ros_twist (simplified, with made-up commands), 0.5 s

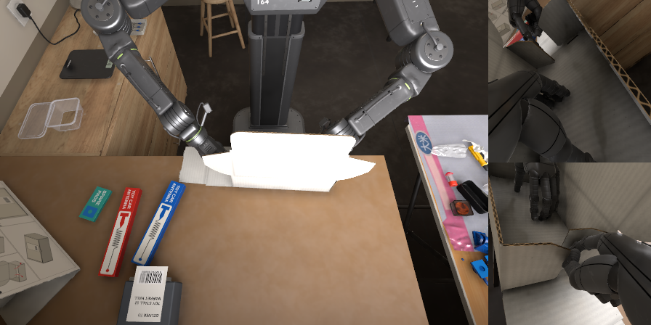R 488 -174 863, -16 25 -95, 76 65 4, 0, tips 27 66 80, 24 91 102, 4 33 54, -8 32 49, -19 32 45. L 506 23 844, 1 -1 -100, -12 99 -1, 81, tips 13 10 103, 18 -88 105, 3 -90 105, -11 -90 102, -24 -88 86. Base. Camera 857 -88 1560, -45 -4 -89, -2 100 -3

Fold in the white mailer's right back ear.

right_twist: {linear: {x: 0.044, y: 0.047, z: 0.005}, angular: {x: -0.30, y: -0.29, z: -0.15}}
right_gripper: {position: 0.000}
right_thumb: {thumb_x: 0.000, thumb_y: 0.000, thumb_z: 0.000}
right_index: {index_x: -0.001, index_y: -0.002, index_z: 0.000}
right_middle: {middle_x: 0.000, middle_y: 0.000, middle_z: 0.000}
right_ring: {ring_x: 0.000, ring_y: 0.000, ring_z: 0.000}
right_little: {little_x: 0.000, little_y: 0.000, little_z: 0.000}
left_twist: {linear: {x: 0.000, y: 0.000, z: 0.000}, angular: {x: 0.00, y: 0.00, z: 0.00}}
left_gripper: {position: 0.071}
left_thumb: {thumb_x: 0.000, thumb_y: 0.000, thumb_z: 0.000}
left_index: {index_x: 0.000, index_y: 0.000, index_z: 0.000}
left_middle: {middle_x: 0.000, middle_y: 0.000, middle_z: 0.000}
left_ring: {ring_x: 0.000, ring_y: 0.000, ring_z: 0.000}
left_little: {little_x: 0.000, little_y: 0.000, little_z: 0.000}
cmd_vel: {linear: {x: 0.000, y: 0.000}, angular: {z: 0.000}}
